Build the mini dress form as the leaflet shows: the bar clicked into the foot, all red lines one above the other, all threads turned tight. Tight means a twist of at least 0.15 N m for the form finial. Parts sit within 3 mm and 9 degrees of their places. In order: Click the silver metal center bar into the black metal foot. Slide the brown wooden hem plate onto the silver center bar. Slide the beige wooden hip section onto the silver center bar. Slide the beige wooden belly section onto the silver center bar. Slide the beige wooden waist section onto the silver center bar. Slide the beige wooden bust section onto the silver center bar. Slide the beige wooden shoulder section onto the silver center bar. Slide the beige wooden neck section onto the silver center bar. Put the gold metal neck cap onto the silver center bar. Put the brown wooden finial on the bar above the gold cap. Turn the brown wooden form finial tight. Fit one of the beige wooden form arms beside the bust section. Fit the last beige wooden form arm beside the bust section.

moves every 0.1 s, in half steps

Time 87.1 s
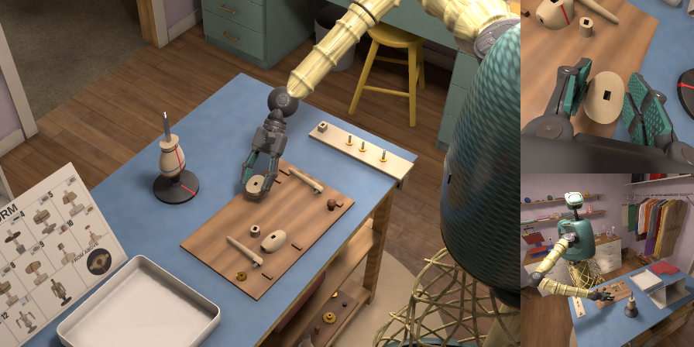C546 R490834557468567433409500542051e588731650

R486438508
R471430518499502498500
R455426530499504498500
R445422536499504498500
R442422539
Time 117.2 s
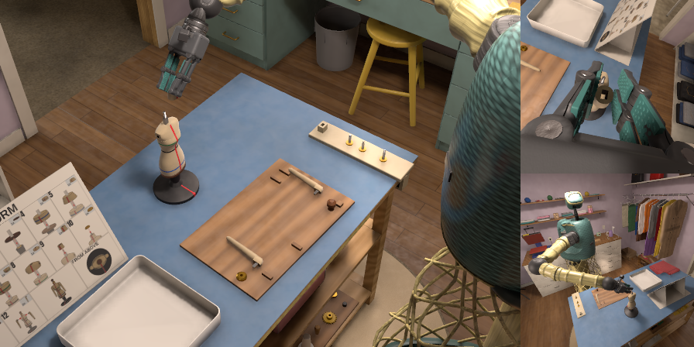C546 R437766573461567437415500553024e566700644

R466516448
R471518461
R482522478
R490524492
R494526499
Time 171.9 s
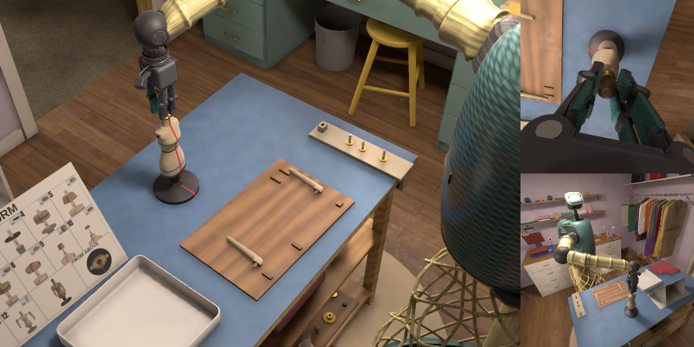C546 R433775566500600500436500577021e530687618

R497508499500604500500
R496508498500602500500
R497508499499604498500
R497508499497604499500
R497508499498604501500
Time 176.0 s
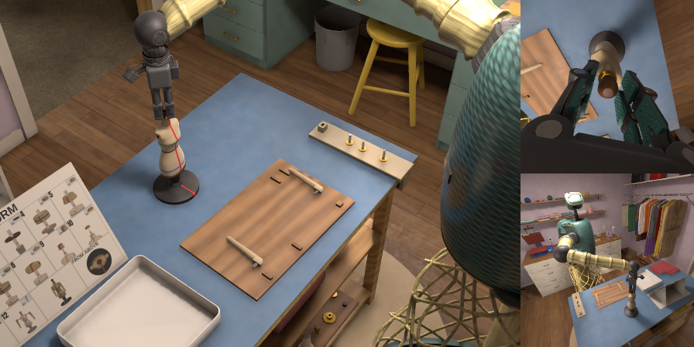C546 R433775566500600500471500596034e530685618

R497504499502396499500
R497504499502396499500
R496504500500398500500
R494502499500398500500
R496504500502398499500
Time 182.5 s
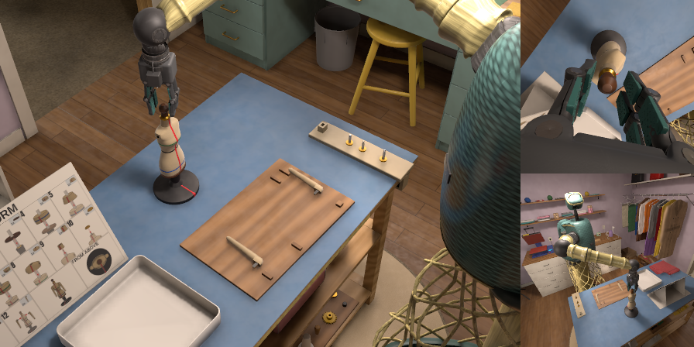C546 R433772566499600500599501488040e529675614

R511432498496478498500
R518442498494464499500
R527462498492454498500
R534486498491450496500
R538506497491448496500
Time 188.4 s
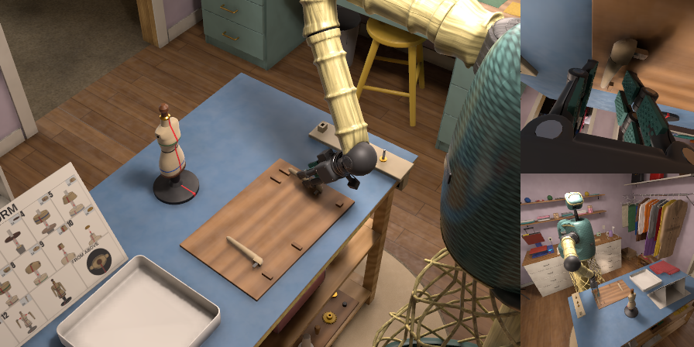C546 R528839568453574547429500429036e522706612

R476526522500500500500
R482520516
R486514511
R489514509
hold
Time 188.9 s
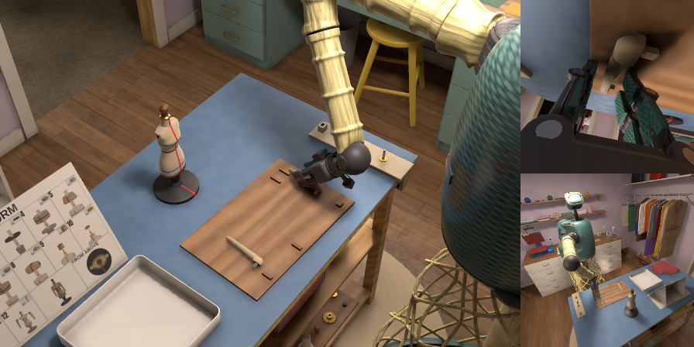C546 R526841570453575547430500429036e522705613

hold
R489514509501500502490
R489514509501500502490
R491514508503500501490
R491514508503500501471
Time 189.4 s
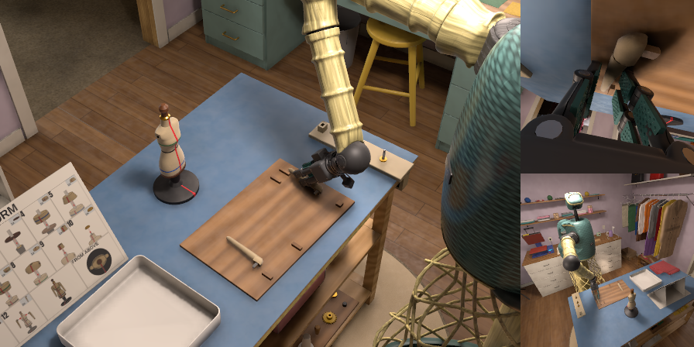C546 R526841570453575547430500429027e522705613

hold
hold
hold
hold
R495502508e513500513
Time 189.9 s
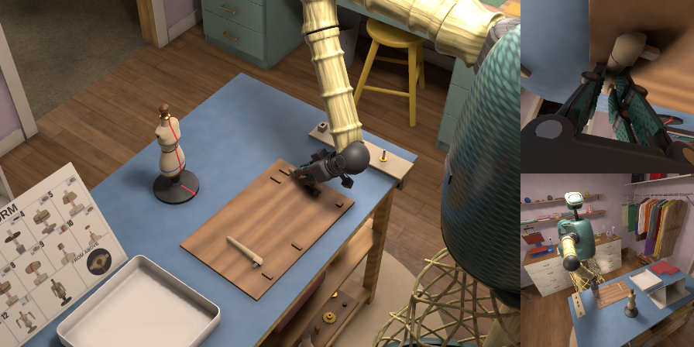C546 R525841570453575547430500429016e522705613

R495484508e518484517
R491462501497506499500e525462522
R483448492493514497500e530444526
R471452487490524495500
R460470485484534493500
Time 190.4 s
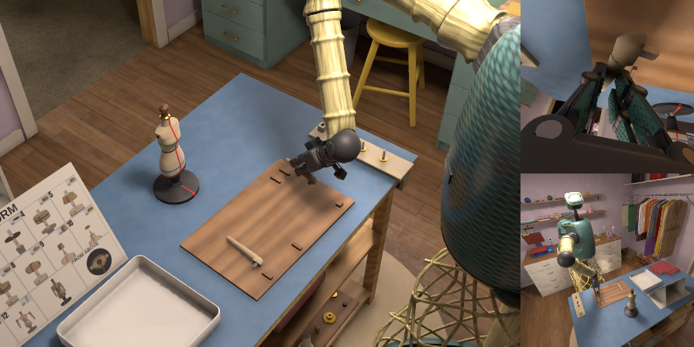C546 R521830569461578548421498439016e527695617

R453484485480538491500
R453488485479540489500
R452488483478540490500
R452488480479540492500e532482525
R451490481478540495500
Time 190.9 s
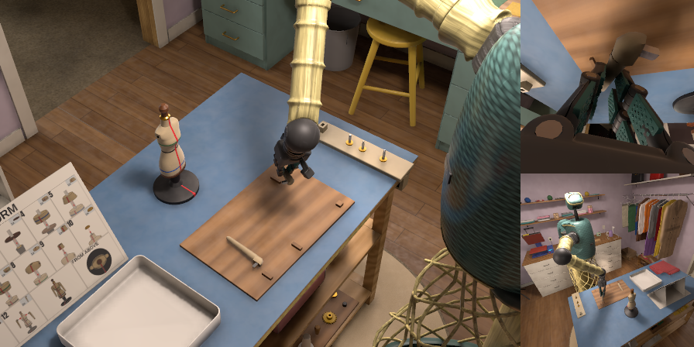C546 R508826564485590542404497473016e531689619

R452492483478540495500
R449490482477538498500
R450488479478538499500
R451490481477540500500
R452490483478540502500
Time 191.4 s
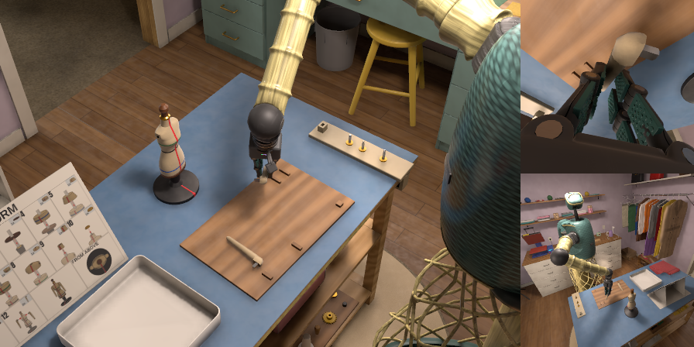C546 R496822559500597525401497511016e534689622

R450490484477540505500
R449490482478540506500e543506535
R449490482479540508500
R449490482479540508500
R449488482479540511500
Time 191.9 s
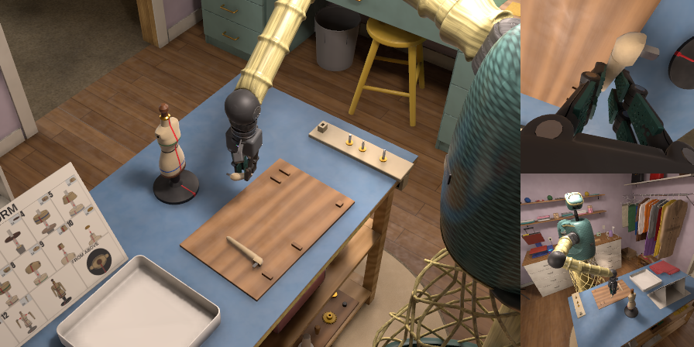C546 R483819553500600506412497548016e538692626

R451490481480538513500
R449490482483540515500
R449490482483540515500
R446488482484540517500
R447488483485538518500
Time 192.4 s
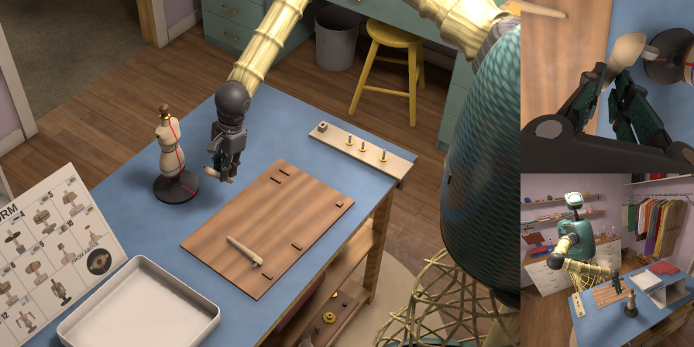C546 R469815548486599493437497578016e539695628

R449488482487538520500
R450490484487540520500e527508521
R449490482489540521500e524508520
R450490484492540521500e518512515
R449490482492540521500e515514512
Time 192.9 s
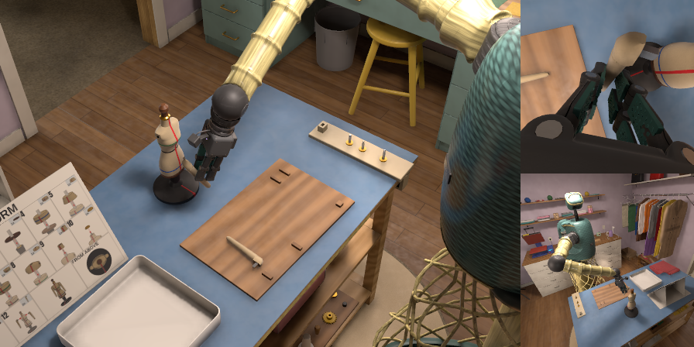C546 R456811543465593492471497596016e539699628

R449488482493540523500
R449488482495540522500
R449490482496540524500
R450490484499540524500
R450488484499540524500
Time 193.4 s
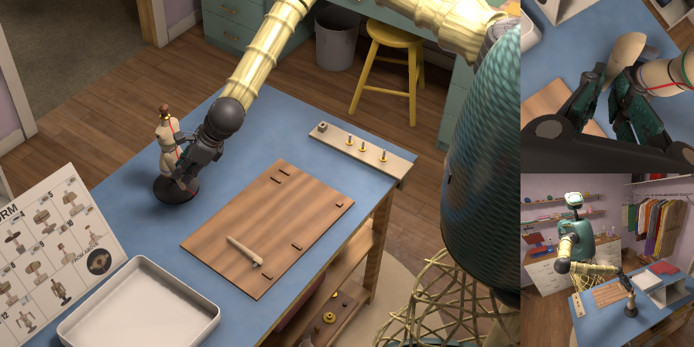C546 R443807539446584505508500600016e533705623

R449488482499540524500
R449490482500540523500
R450490484502540522500
R451492486502538522500
R452498499502534522500
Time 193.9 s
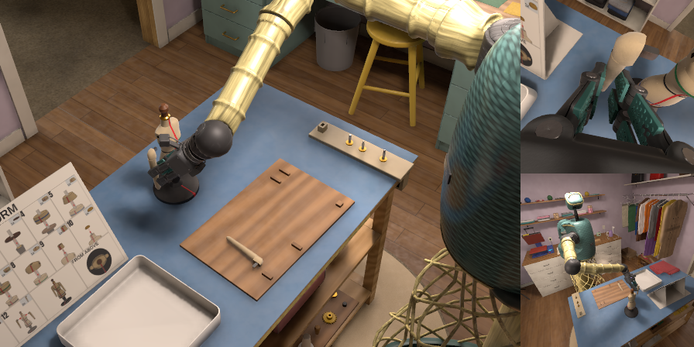C546 R430803535436572526543506590016e522712613

R456510516502526518500
R463518528502516511500
R475522532500508504500
R484518524
R493510511
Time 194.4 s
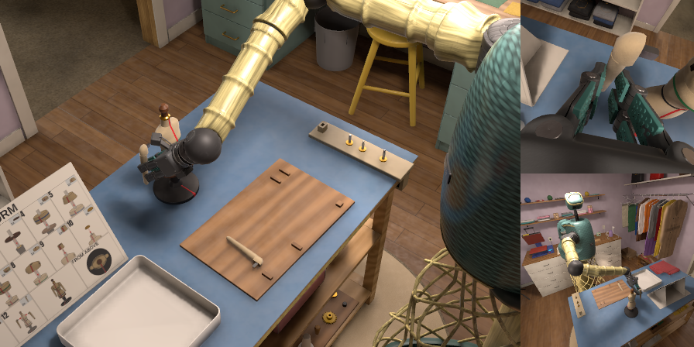C546 R423807542434568533552509585016e520717609

hold
hold
hold
R505506511502496499500
R514508522502494499500
R517508527499494498500
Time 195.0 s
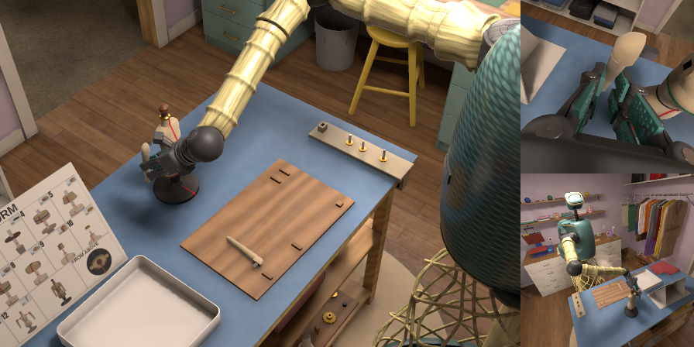C546 R425807544434568532550508586016e522716612

R515506524499494498500
R507506515
hold
hold
hold
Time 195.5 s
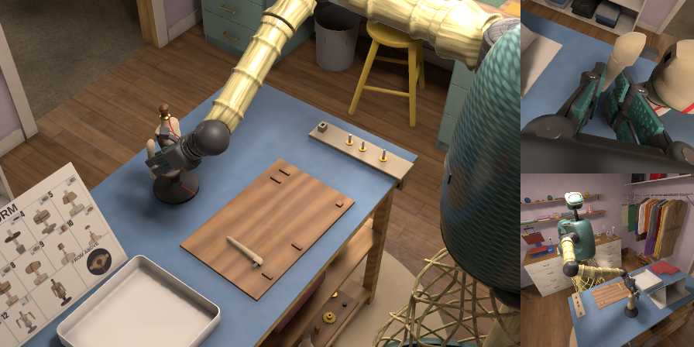C546 R427808547433568530548508587016e525716616

R500504504
R503504508500498500500
R502504511
R501504509
R503504508
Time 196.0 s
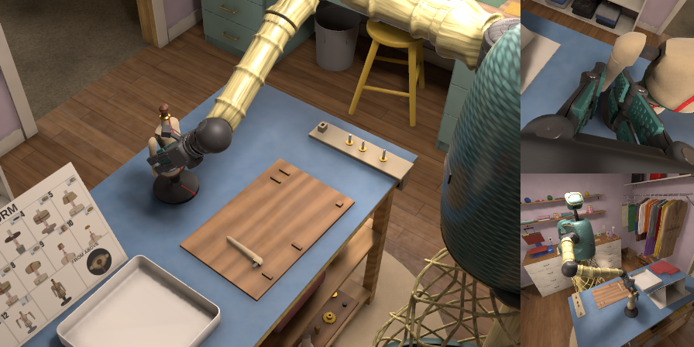C546 R428808549433568529547508588016e527715617

R503504508
hold
hold
hold
hold
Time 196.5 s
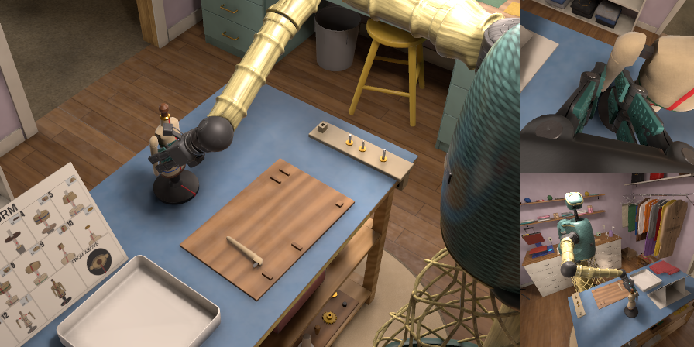C546 R429808550433568529547508588016e528715618

R499504503
R503504508e527496525
R504504510e527494525
R504504510
hold
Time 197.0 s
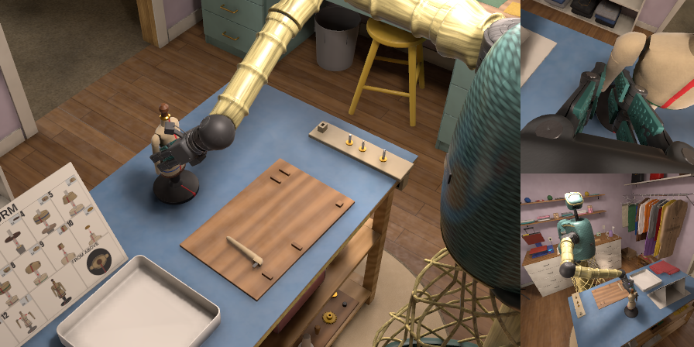C546 R430808552433568529547508588016e529716620

hold
hold
R501504506
R503504508
hold
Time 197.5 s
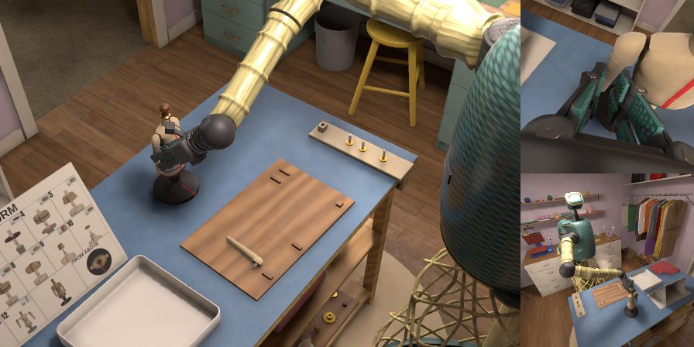C546 R430807552433568529547508588016e530716620

hold
hold
R497504502500502500510
R494504499500502500508
hold
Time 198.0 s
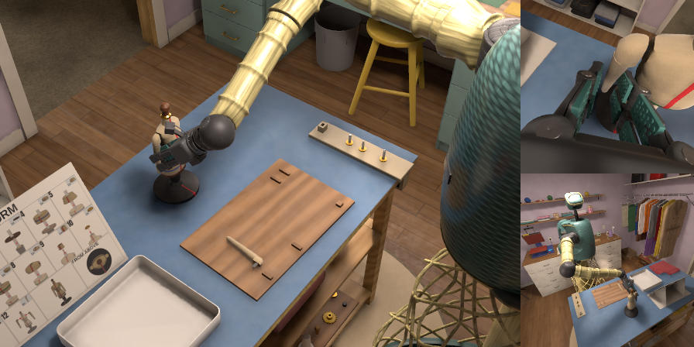C546 R430807552433568530547508588024e529716619

R499506503
R506504501495500496500
R512504497492500491500
R521502492491502485500
R527500486490502480500
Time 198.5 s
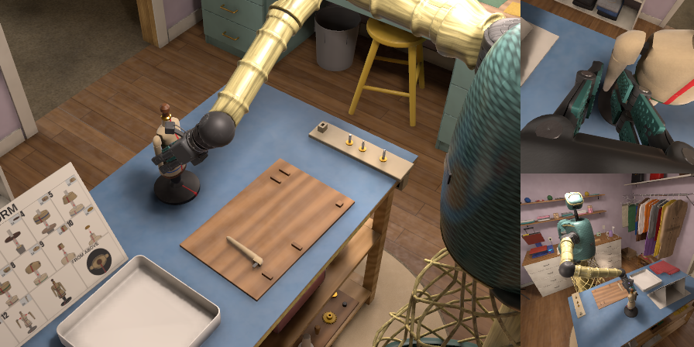C546 R433807550437573527547509588023e530714620

R519490481490502480500
R508482474489502483500
R489472471494502490500
R476466473498504497500
R470462474
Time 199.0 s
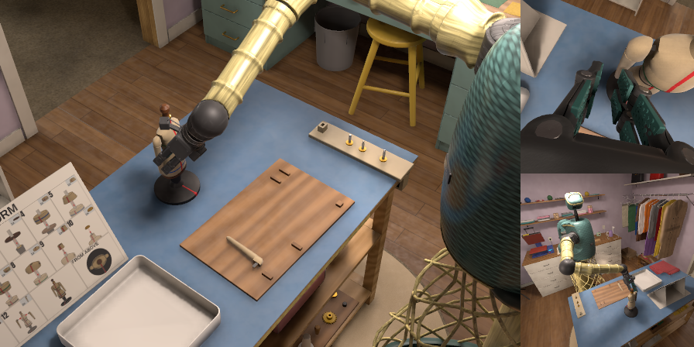C546 R434801544447581523550509586024e527709618

R469462477500504500500
R469472491
R468482506
R472488515
R477492516
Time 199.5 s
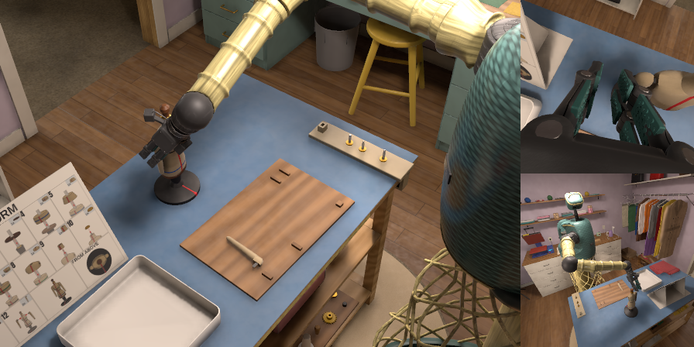C546 R426793543447581524552509585024e524706615

R485498509
R494502501
hold
hold
R504504500
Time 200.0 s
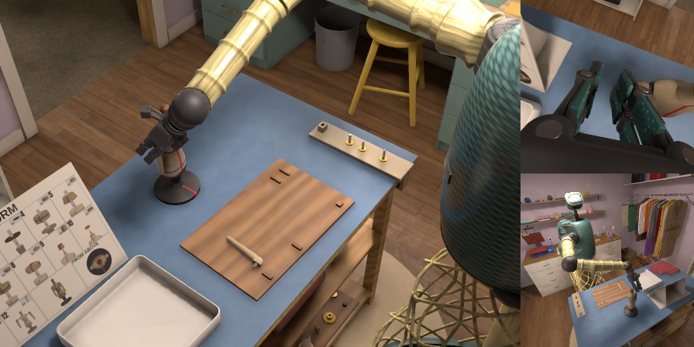C546 R425792544447581524552509585024e524705615

R512504500
R509504504
R504504507
R501506506
R498506504
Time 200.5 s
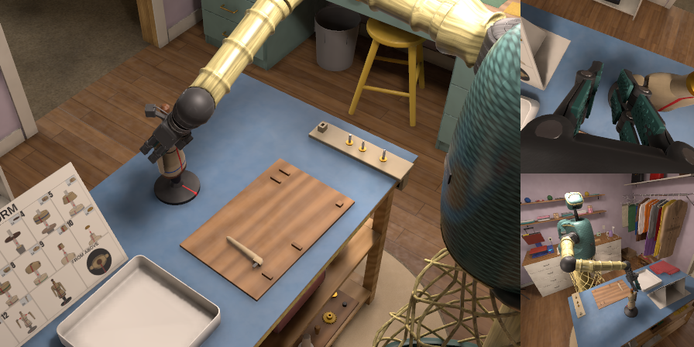C546 R427792545447581524552509585023e526705617

hold
hold
hold
R498506504
R499506506
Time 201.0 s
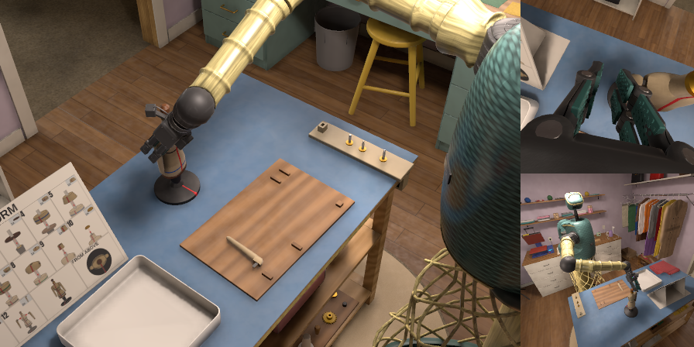C546 R428792545447581524552509585023e526705617

R500504507
R500504507
R500504504
hold
hold
hold
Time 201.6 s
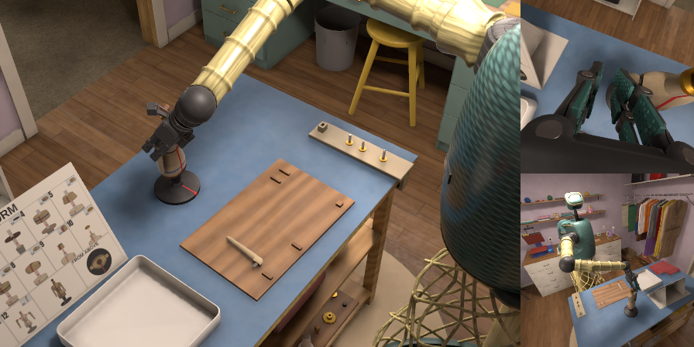C546 R428792546447581524552509585022e527705618

R496506500499500498476
hold
hold
R497502499
R498502501
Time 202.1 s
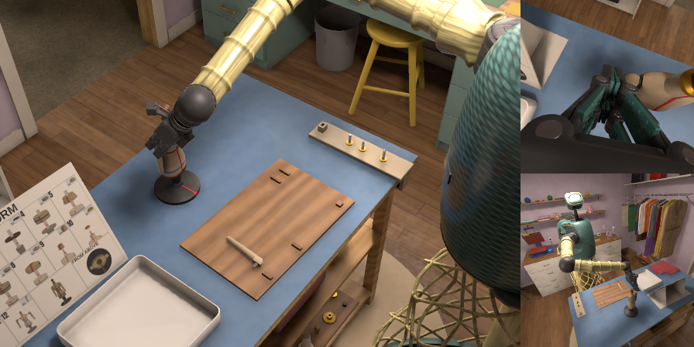C546 R428792547447582523552509585000e527705618

R500504504
R501504506
R503504508
R501504509e526492524
R500504507e526496524
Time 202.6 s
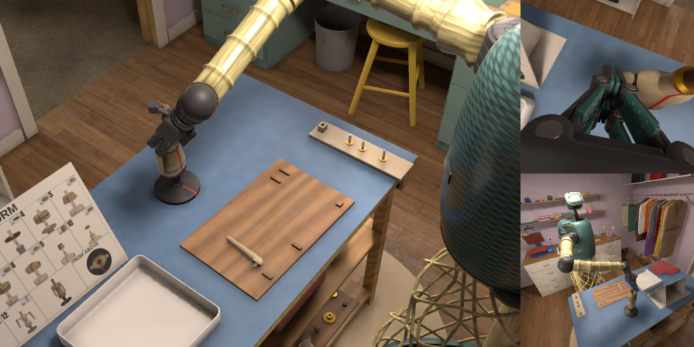C546 R429792548447582523552509585000e529705619

R500504507
hold
hold
R498506504
hold
R497504495
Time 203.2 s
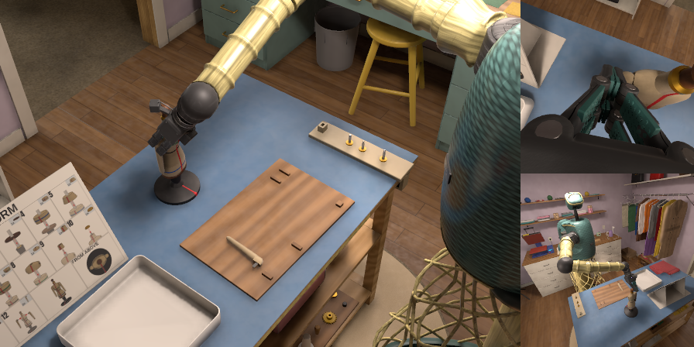C546 R430792549447582523551509585000e529706620

R499502484
R512496469
R530486458
R542486453501490494536
R545496458502476487500
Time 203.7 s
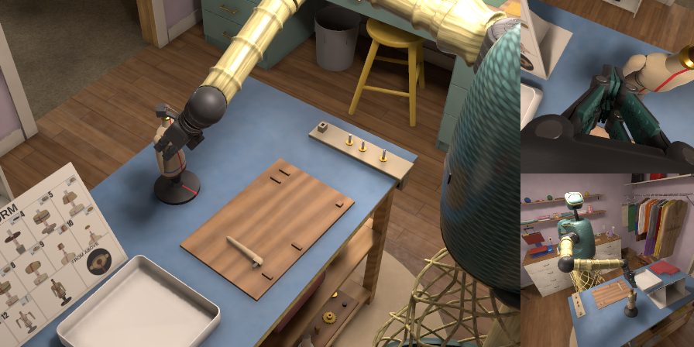C546 R436789541448582522549508587000e528704619

R537512465501466483500
R530522472500460481500
R526526477501458478500
R525526480501460478500
R522524479502460480500
